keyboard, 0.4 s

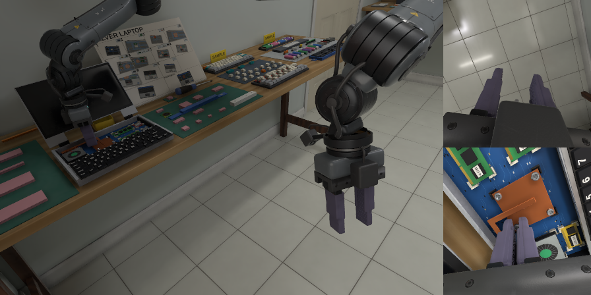R -441 422 727, 0 100 0, 45 0 -89, 8. L 188 378 323, 8 95 -30, -96 0 -27, 41. Base. Camera 446, -5 55 83, 100 8 0

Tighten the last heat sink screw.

R> r3 q2 z14
